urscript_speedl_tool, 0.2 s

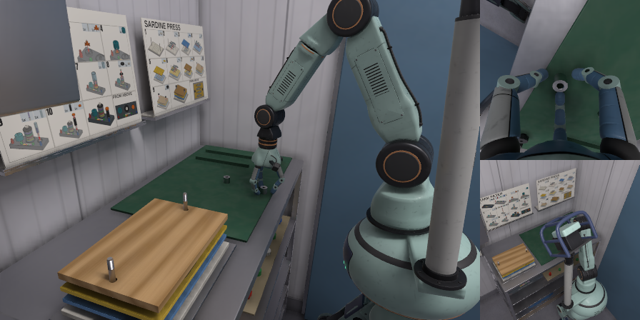R 98 454 927, -1 100 0, -96 -1 28, 44, tips 0 -30 147, 26 15 147, -26 15 147. Base. Camera 1381, 1 36 93, 100 -4 0

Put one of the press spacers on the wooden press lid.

speedl(in_tool([0.000, 0.000, 0.000, 0.00, 0.00, 0.00]), a=5)
rq_move(194)
set_thumb([0.000, 0.013, 0.000])
set_index([-0.013, -0.008, 0.000])
set_middle([0.011, -0.006, 0.000])
set_base([0.000, 0.000, 0.00])
